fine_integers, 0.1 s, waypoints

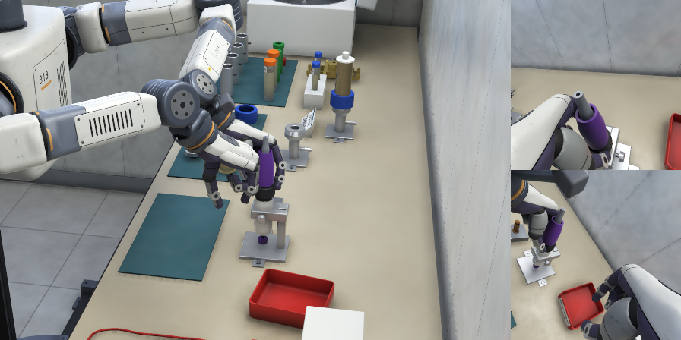R 519 -227 215, 1 1 -100, 87 50 2, 17, tips 15 24 124, 15 69 126, 7 43 74, -10 40 66, -21 39 60. L 549 -45 142, 25 -33 -91, -80 -60 0, 32, tips 15 -24 124, 23 -70 125, 5 -71 125, -10 -41 61, -21 -40 55. Camera 712 -1379 897, -12 87 -47, 99 15 2
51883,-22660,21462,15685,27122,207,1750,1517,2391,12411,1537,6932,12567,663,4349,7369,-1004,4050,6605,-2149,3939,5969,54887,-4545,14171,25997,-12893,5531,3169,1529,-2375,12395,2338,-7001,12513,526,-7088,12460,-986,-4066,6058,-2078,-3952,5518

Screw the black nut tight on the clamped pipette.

51897,-22662,21425,15667,27235,10,1824,1508,2336,12408,1530,6903,12566,659,4357,7389,-1007,4050,6559,-2127,3940,5975,55075,-4534,14173,23411,-16367,4969,1799,1770,-4985,11554,2175,-5561,12113,541,-5743,12021,-1008,-4114,5850,-2077,-3922,5395
